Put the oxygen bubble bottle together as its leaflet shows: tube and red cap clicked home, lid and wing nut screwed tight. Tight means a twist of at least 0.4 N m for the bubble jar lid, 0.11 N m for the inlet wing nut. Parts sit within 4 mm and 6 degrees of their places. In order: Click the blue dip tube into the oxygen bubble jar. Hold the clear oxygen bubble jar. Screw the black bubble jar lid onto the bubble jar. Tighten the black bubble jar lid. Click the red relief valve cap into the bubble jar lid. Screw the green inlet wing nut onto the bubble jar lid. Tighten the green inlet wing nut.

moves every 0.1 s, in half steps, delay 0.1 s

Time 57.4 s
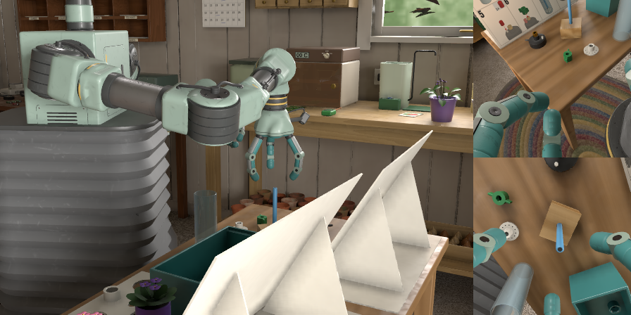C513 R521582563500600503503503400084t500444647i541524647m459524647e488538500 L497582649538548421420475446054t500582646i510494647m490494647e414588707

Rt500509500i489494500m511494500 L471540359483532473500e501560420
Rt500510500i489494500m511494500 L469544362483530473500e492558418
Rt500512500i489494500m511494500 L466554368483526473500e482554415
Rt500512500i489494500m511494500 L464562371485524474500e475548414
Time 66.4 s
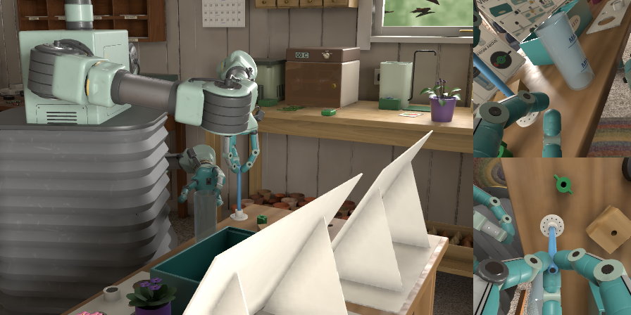C513 R501581583502600502538501408004t500490646i509505646m491505646e494534513 L484607593518517403402500482054t500582646i510494647m490494647e414601689

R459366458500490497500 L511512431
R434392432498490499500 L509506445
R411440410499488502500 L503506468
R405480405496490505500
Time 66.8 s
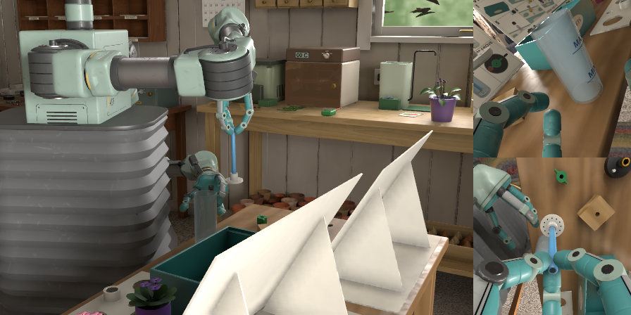C513 R495557577503600502543501410004t500490646i509505646m491505646e493518509 L486609583518517403402500482054t500582646i510494647m490494647e418605680

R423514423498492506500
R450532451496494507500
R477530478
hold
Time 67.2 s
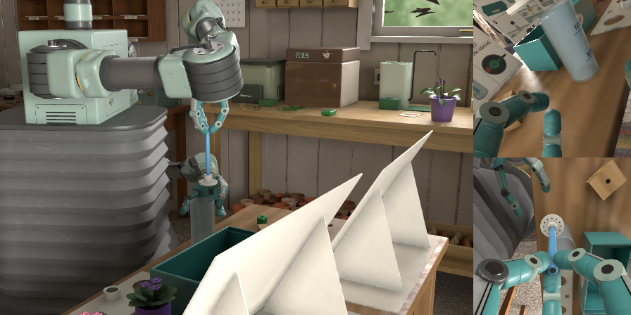C513 R481557563501600501547501412004t500490646i509505646m491505646e489519497 L486610581518517403402500482054t500582646i510494647m490494647e419606679

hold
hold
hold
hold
